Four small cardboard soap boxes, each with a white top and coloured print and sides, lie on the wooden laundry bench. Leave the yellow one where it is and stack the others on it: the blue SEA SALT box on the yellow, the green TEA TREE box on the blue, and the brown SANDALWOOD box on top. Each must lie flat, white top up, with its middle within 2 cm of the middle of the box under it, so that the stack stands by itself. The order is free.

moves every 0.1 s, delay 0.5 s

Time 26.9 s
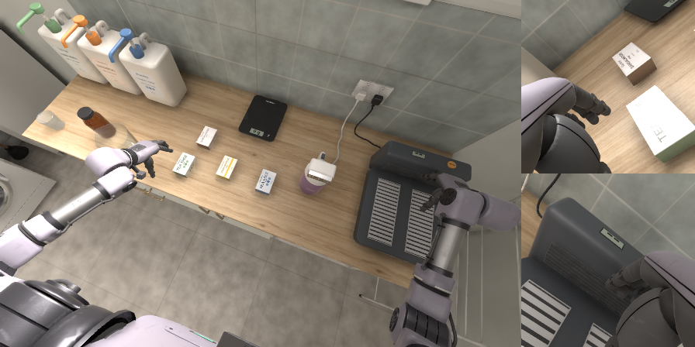C570 R637673294500600500537500593096t515488623i526605624m505606625r484606622l460602603e584641206 L404687330500600500463500407096t515512623i526395624m505394625r484394622l460398603e363613237

hold
L506500499500503500500t500497501i500503501m500504500r500504500l501503501
L516500498500507500500t500496501i500505501m500505500r500505500l501503502
L529500496500512500500t500495501m500505500r500505500
L539500494500517500500t500496501i500505500m500505500r500505500
L544500493500519500500t500496501i500501500m500501500r500503500l500502501
L545500493500519499500t500488502i500505501m500503500l501503501
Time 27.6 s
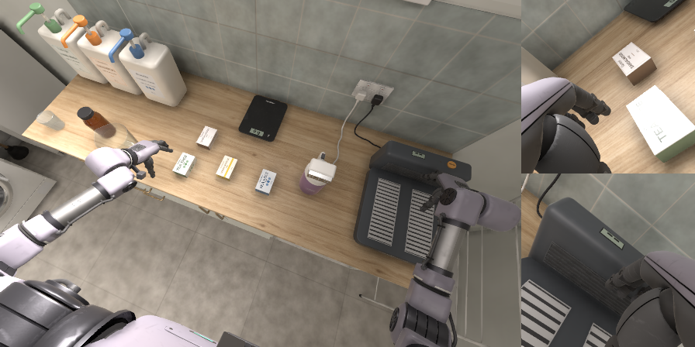C570 R637673294500600500537500593096t515488623i526605624m505606625r484606622l460602603e584641206 L404687330500600500463500407096t515512623i526395624m505394625r484394622l460398603e363613237

L545500494500520499500t500499500i500501500m500501500l500501500
L545500494500520500500t500494501i500505501m500503500l500501500
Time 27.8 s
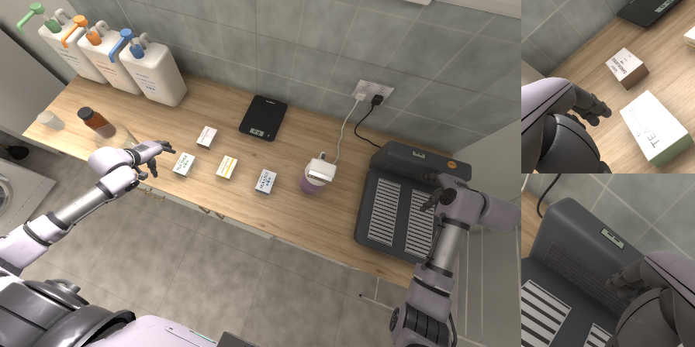C570 R637673294500600500537500593096t515488623i526605624m505606625r484606622l460602603e584641206 L408687329500600500457500410096t515509624i525399626m505398625r484398622l461401604e364616236

L545500494500520500500t500505498i500498499m500501500
L545500493500520500500t500503499m500499500l501502502
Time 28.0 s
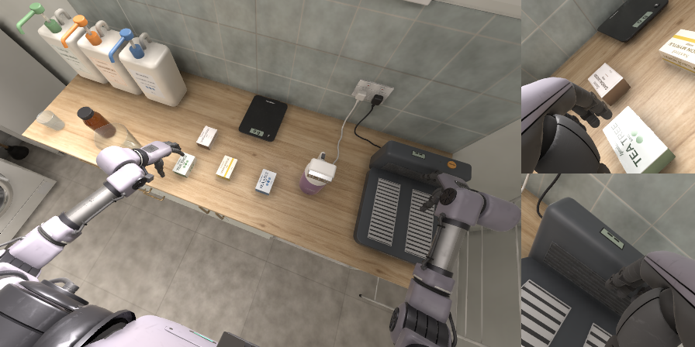C570 R637673294500600500537500593096t515488623i526605624m505606625r484606622l460602603e584641206 L417687328499600501446500416091t515507624i525401626m505400625r485401622l461401605e368622236

L545500493500520500500m500499500
L545500494500520500500i500499500
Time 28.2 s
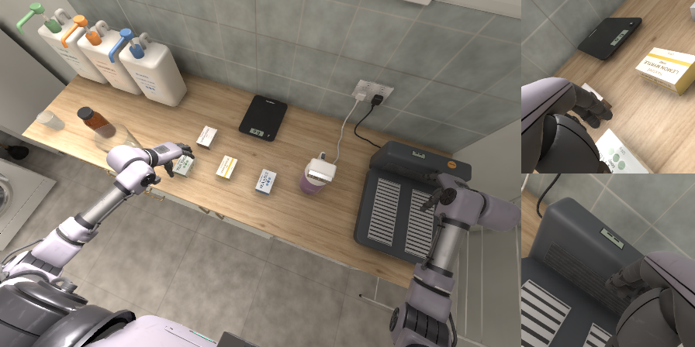C570 R637673294500600500537500593096t515488623i526605624m505606625r484606622l460602603e584641206 L426687326500600501435500424084t515501626i525403626m505401625r485401622l461403606e374629235

L544500494499519500500t500501500l500499500
L544500494499519500500
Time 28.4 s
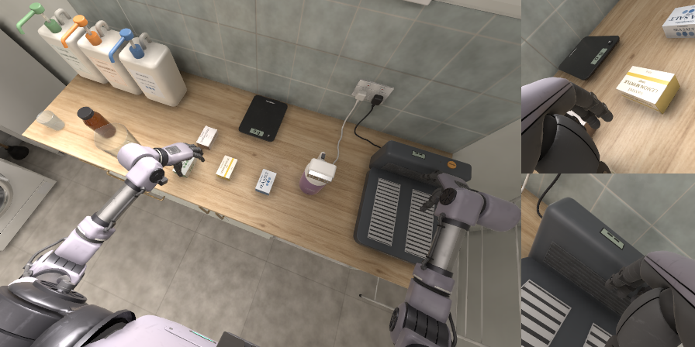C570 R637673294500600500537500593096t515488623i526605624m505606625r484606622l460602603e584641206 L435687325500600501425500434082t515501626i525405626m505402625r485401622l461403605e382636236

L545500493500519499500
L546500493500520499500
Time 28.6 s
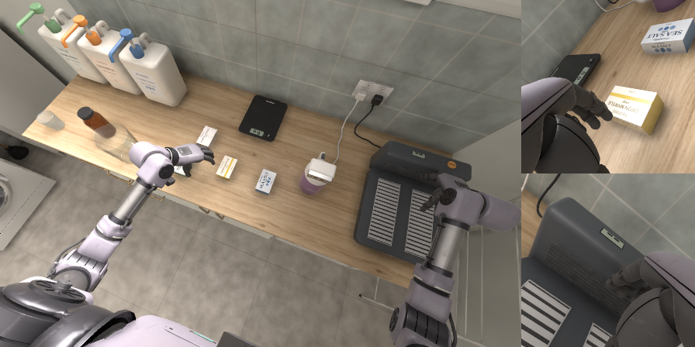C570 R637673294500600500537500593096t515488623i526605624m505606625r484606622l460602603e584641206 L444687324500600501416500446086t515503625i525402625m505402625r485401622l462404606e391642237

L544500494500520500500
L544500494500520500500
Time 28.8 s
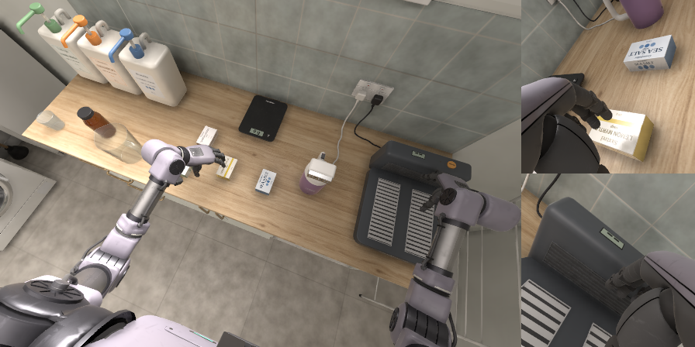C570 R637673294500600500537500593096t515488623i526605624m505606625r484606622l460602603e584641206 L454688322500600501409500458088t515504624i525402625m505402625r485401622l462405607e401648238

L542500494500518500500
L536500495500515500500
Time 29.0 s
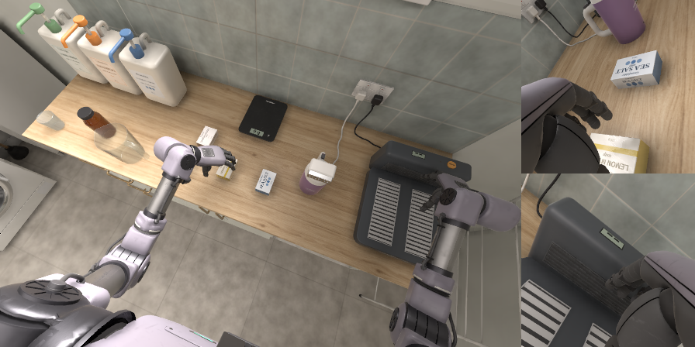C570 R637673294500600500537500593096t515488623i526605624m505606625r484606622l460602603e584641206 L465688320500600500403500474088t515505624i525402626m505402625r485401622l462404606e418653241

L528499496500512500500
L520499497500509500500
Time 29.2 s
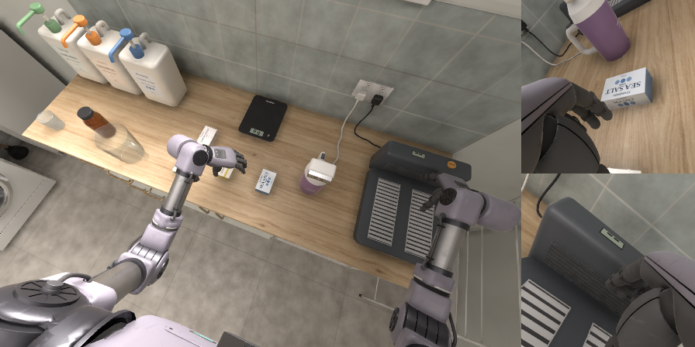C570 R637673294500600500537500593096t515488623i526605624m505606625r484606622l460602603e584641206 L472688319500600500401500485088t515505624i525402626m505402625r485401622l462404606e424654242

L511500498500505500500
hold
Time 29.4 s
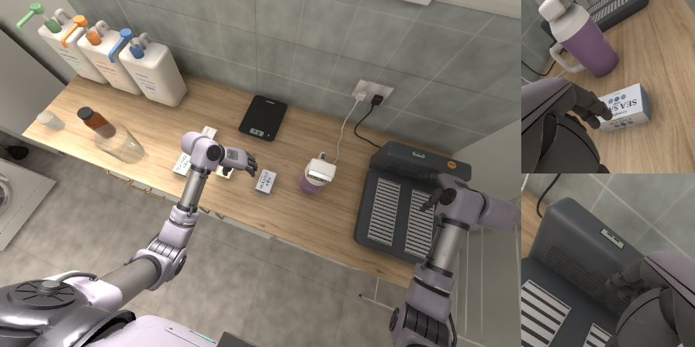C570 R637673294500600500537500593096t515488623i526605624m505606625r484606622l460602603e584641206 L483688318500600500400500502088t515505624i525402626m505402625r485401622l462404606e440654245

hold
hold
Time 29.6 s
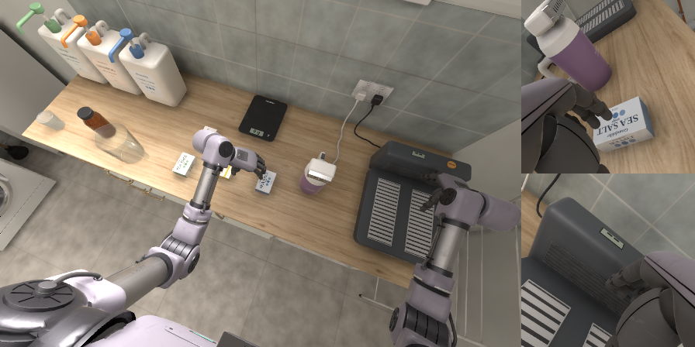C570 R637673294500600500537500593096t515488623i526605624m505606625r484606622l460602603e584641206 L488688317500600500400500509088t515505624i525402626m505402625r485401622l462404606e445653246

hold
B500501498
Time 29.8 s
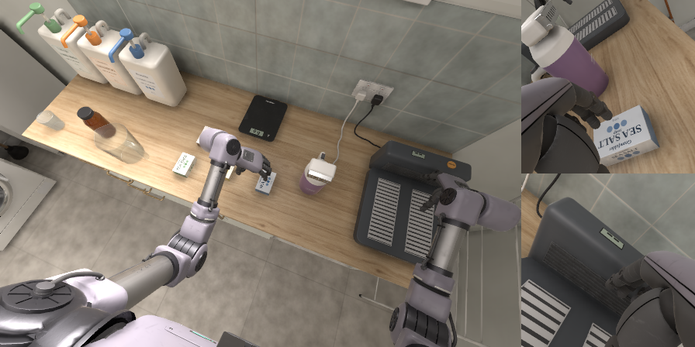C570 R637673294500600500537500593096t515488623i526605624m505606625r484606622l460602603e584641206 L492688316500600500401500516088t515505624i525402626m505402625r485401622l462404606e451652247

B498506488
B496515472
B494525454
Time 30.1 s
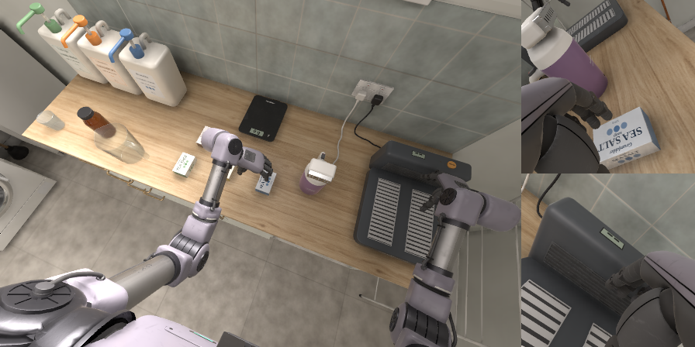C570 R637673294500600500537500593096t515488623i526605624m505606625r484606622l460602603e584641206 L493688316500600500401500516088t515505624i525402626m505402625r485401622l462404606e451652247

B494533440
B493535435
B493534437
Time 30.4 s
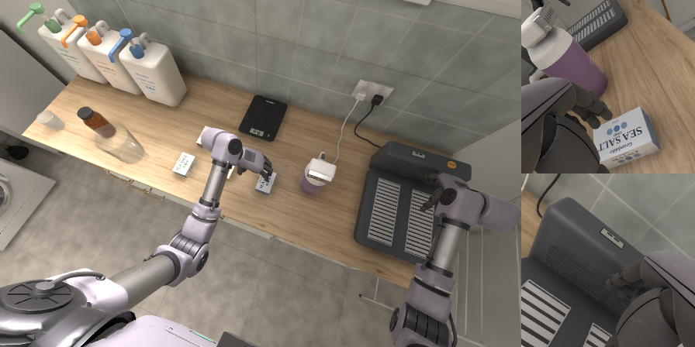C570 R637673294500600500537500593096t515488623i526605624m505606625r484606622l460602603e584641206 L493688316500600500401500516088t515505624i525402626m505402625r485401622l462404606e451652247

B494528447
B496520463
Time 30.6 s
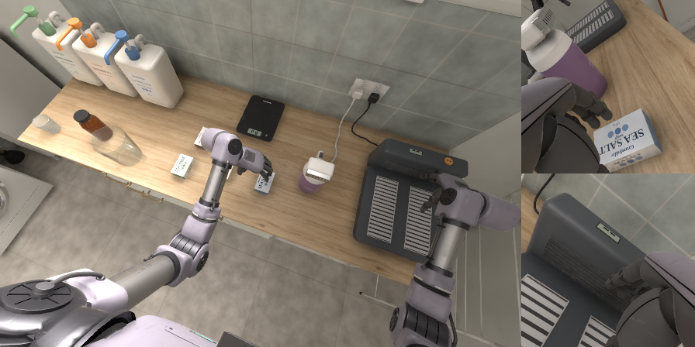C570 R638673289500600500540500592096t515488623i526605624m505606625r484606622l460602603e581641201 L494688316500600500402500519088t515505624i525402626m505402625r485401622l462404606e449652249

B498509483
hold
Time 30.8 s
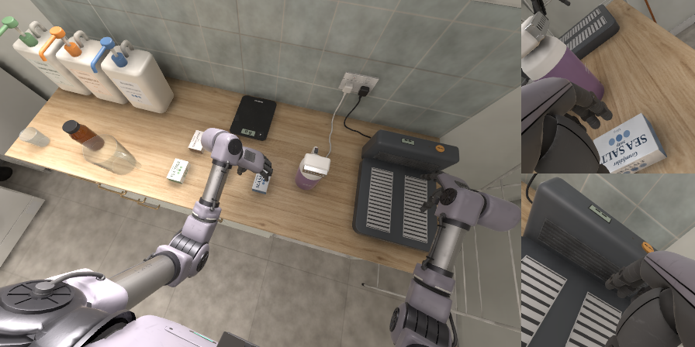C569 R640666297500600500539500592096t515488623i526605624m505606625r484606622l460602603e585633210 L495680322500600500402500518088t515505624i525402626m505402625r485401622l462404606e452645254

hold
hold
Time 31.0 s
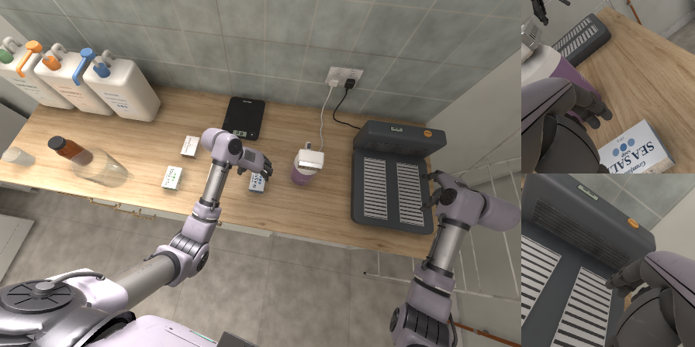C569 R638669293500600500540500592096t515488623i526605624m505606625r484606622l460602603e581637206 L494684320500600500402500519088t515505624i525402626m505402625r485401622l462404606e450648253

hold
hold
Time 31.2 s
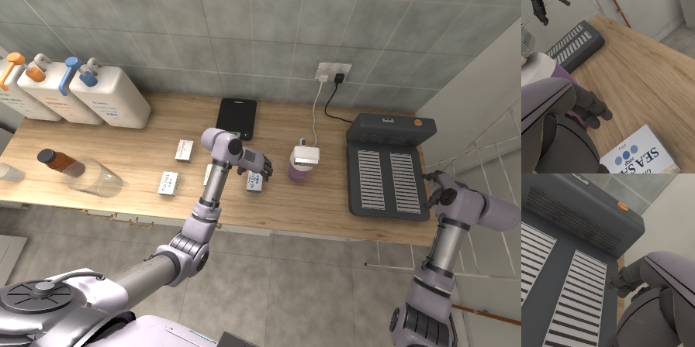C569 R637669298500600500537500593096t515488623i526605624m505606625r484606622l460602603e584637210 L493684321500600500401500516088t515505624i525402626m505402625r485401622l462404606e451648252

hold
L500513500t500497500i500503500m500503500r500503500l501502501
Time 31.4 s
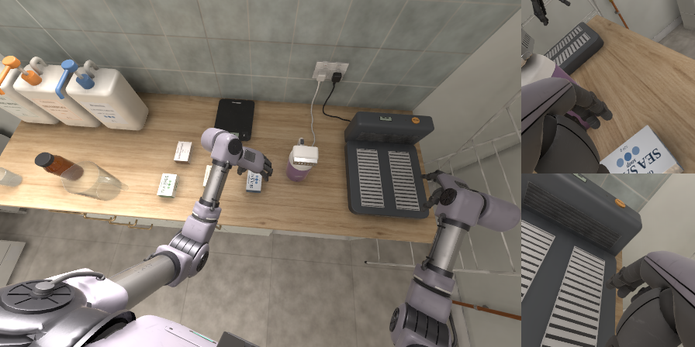C569 R637669299500600500536500593096t515488623i526605624m505606625r484606622l460602603e585637211 L492684321500600500401500515088t515505624i525402626m505402625r485401622l462404606e451648252

L501525500500499500500t500495500i500505500m500505500r500505500l501504502
L500532499m500505500
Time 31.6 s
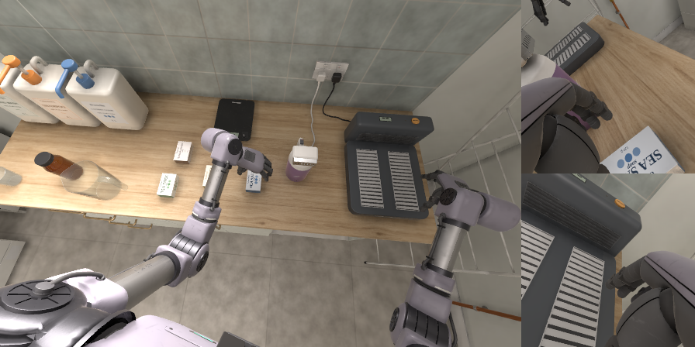C569 R637669299500600500536500593096t515488623i526605624m505606625r484606622l460602603e585637211 L492684321500600500401500515088t515505624i525402626m505402625r485401622l462404606e451648252

L500528500t500499500i500499500m500501500r500504500
L500521500t500493500i500504500m500502500
L500514500t500499500i500501500
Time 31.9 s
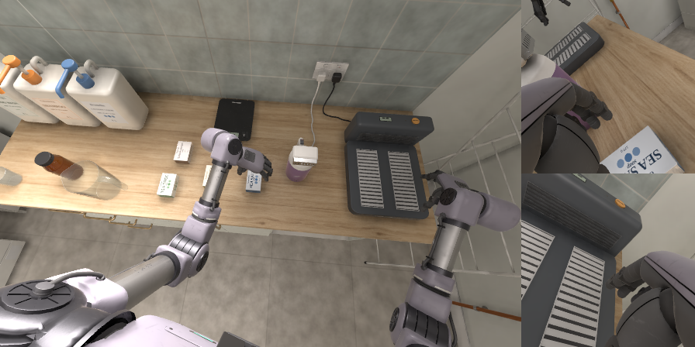C569 R637669299500600500536500593096t515488623i526605624m505606625r484606622l460602603e585637211 L492684321500600500401500515088t515505624i525402626m505402625r485401622l462404606e451648252

L500506500t500496500i500502500
Lt500502500
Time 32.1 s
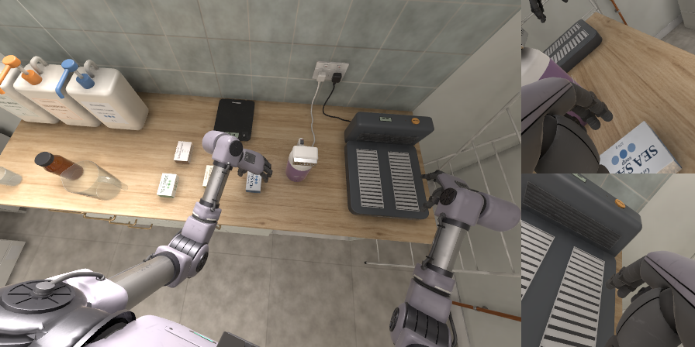C569 R637669299500600500536500593096t515488623i526605624m505606625r484606622l460602603e585637211 L492689321500600500401500515083t515502625i525405626m505404625r485404622l462405607e451649251

hold
hold
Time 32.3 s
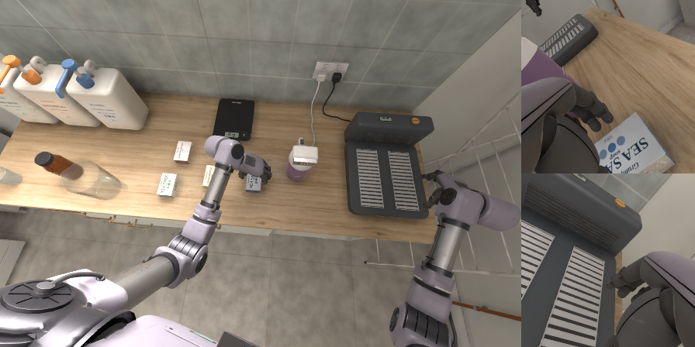C569 R637669299500600500536500593096t515488623i526605624m505606625r484606622l460602603e585637211 L492696321500600500401500514080t515500625i525405626m505406625r485407622l462408608e450649251

Lt500497500i500503500m500504500r500504500l501502501
Li500504500m500505500r500505500l501504501
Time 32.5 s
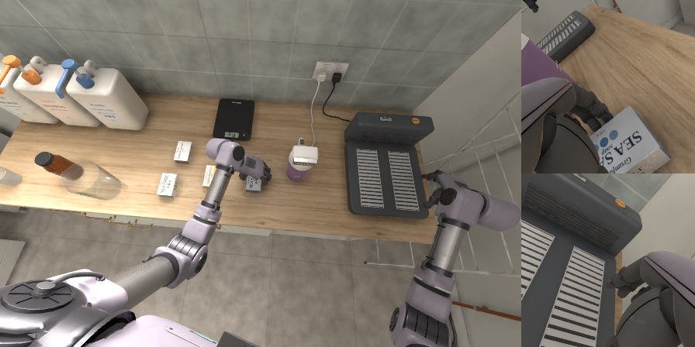C569 R637669299500600500536500593096t515488623i526605624m505606625r484606622l460602603e585637211 L492698321500600500401500514074t515497625i525408626m505407625r485407622l462408608e450649251

Li500504500m500505500r500505500l501504501
Lt500496500i500504500m500505500r500505500l501504501
Li500504500m500505500r500505500l501505500
